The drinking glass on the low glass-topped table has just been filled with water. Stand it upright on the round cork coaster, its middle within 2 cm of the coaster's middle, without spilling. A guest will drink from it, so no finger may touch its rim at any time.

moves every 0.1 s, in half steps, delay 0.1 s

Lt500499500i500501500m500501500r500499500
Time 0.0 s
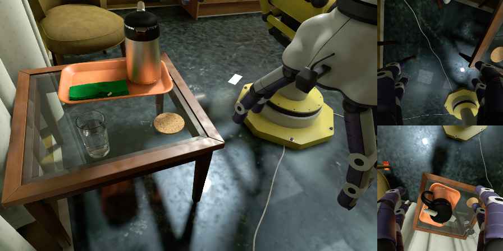C545 R490561479500600500562500422202t529383735i529616735m471616735r471384735e508500594 L556583325500600500437500578202t529617735i529383735m471383735r471617734e665542316

L494502502501502502500t500496501i500506502m500506502r500494502
L486506504502506506500t500486504i500521506m500521506r500479506
L471514508506512513500t500496500i500504500m500504500r500496500e502528493
L456522514508518521500t500501499i500497499m500497499r500503499e503546489
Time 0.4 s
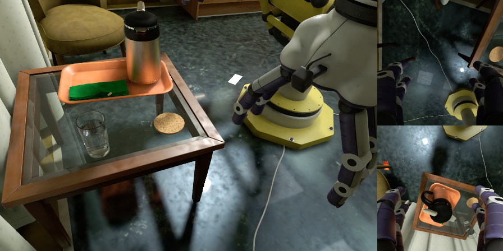C545 R490561479500600500562500422202t529383735i529616735m471616735r471384735e508499594 L554584325498600501440498580187t529608737i529395738m471395738r471605738e665542316

L446528514509522527500t500497501i500504501m500504501r500496501e510548489
L442526515510524528500t500499499i500500498m500500498r500500498e514540492
L441524518508524531500t500496499i500505498m500505498r500495498e521534494
L438528516507524533500t500498498i500497497m500497497r500503497
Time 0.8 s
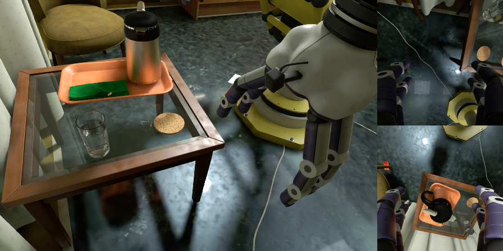C545 R490561479500600500562500422202t529383735i529616735m471616735r471384735e508500594 L540590329480598509457483589186t529607735i529395736m471395736r471605736e667552314

L438526516505524534500t500497499i500501498m500501498r500499498
L438524516505522534500t500497500i500504500m500504500r500496500
L438526516505522536500t500496500
L440528516503522536500t500495500i500505500m500505500r500495500
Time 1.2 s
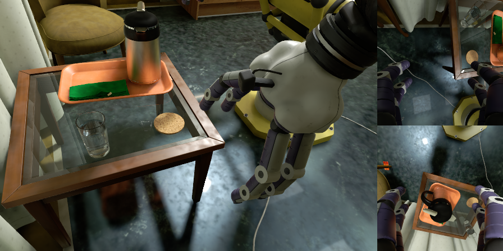C545 R490561479500600500562500422202t529383735i529616735m471616735r471384735e508499594 L528594333465592516475475593181t529604735i529397735m471397735r471603735e669556313

L438526516501522537500t500497500i500504500m500504500r500496500
L436528517501520537500t500497500i500504500m500504500r500496500
L438526516501518537500t500492500i500504500m500504500r500496500
L440528516500518537500t500491500i500504500m500504500r500496500
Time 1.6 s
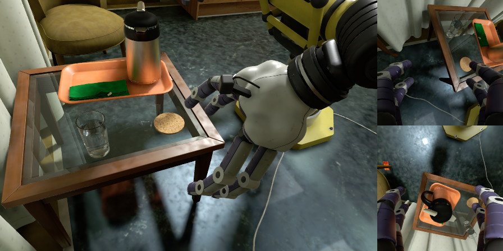C545 R490561479500600500562500422202t529383735i529616735m471616735r471384735e508500594 L512600337446581525500471596168t529597735i529403735m471403735r471597735e672562313

L441528518498518540500t500492500i500504500m500504500r500496500
L441528518498516540500t500499500i500506500m500506500r500494500e520522499
L440530516496514538500t500495500e514516498
L438528516496514538500t500494500i500506500m500506500r500494500
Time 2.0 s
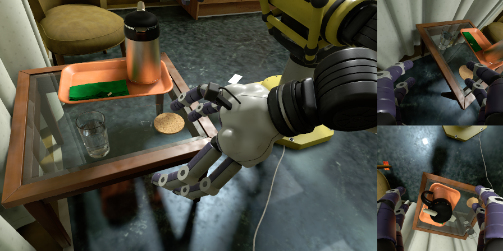C545 R490561479500600500562500422202t529383735i529616735m471616735r471384735e508499594 L499606341432566531519476595155t529590735i529409735m471409735r471591735e673566312

L439532518496514538500t500493500i500505500m500505500r500495500
L439536518494514541500t500495500i500506500m500506500r500494500
L441534518492512541500t500495500i500505500m500505500r500495500
L443536517492508539500t500495500i500506500m500506500r500494500
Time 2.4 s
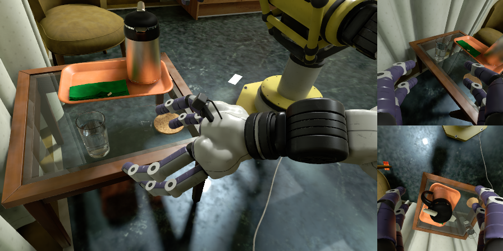C545 R490561479500600500562500422202t529383735i529616735m471616735r471384735e508500594 L487611345422551536534486593143t529583735i529414735m471414735r471586735e671568312

L450534515494506533500t500494500i500505500m500505500r500495500
L462530512495504526500t500495500i500506500m500506500r500494500
L475520507497502519500t500495500i500505500m500505500r500495500
L486512504499500513500t500501500i500505500m500505500r500495500
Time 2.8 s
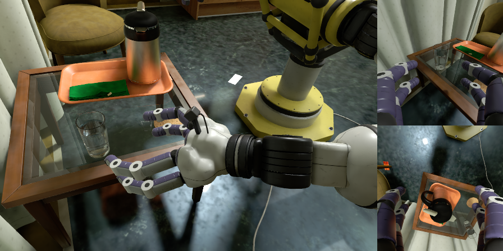C545 R490561479500600500562500422202t529383735i529616735m471616735r471384735e508499594 L477616348415536538540498591129t529576735i529421735m471421735r471579735e666573312

Lt500501500i500505500m500505500r500495500
L498502501t500500499
Lt500498500
Lt500497500i500507500m500507500r500493500
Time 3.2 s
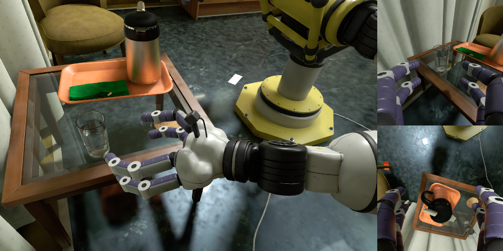C545 R490561479500600500562500422202t529383735i529616735m471616735r471384735e508499594 L476617348414533538540500591123t529575734i529426735m471426735r471574734e666575312

Lt500490500i500517499m500517499r500483499
L496502501t500495500i500507500m500507500r500493500
L489508505t500484499i500520498m500520498r500480498
L474516513501500502500t500501500i500494500m500494500r500506500
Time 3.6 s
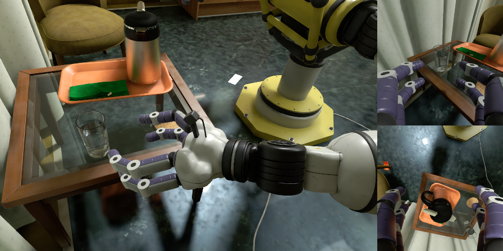C545 R490561479500600500562500422202t529383735i529616735m471616735r471384735e508500594 L475618349414533538540499592102t529566734i529439734m471439734r471561734e665575312

L458526521501500504500t500499500i500496500m500496500r500504500
L441530528502500506500t500504500i500490501m500490501r500510501
L432530531502500508500t500499500i500499500m500499500r500501500e433526503
L428524532502498508500t500497500i500505500m500505500r500495500e429530506
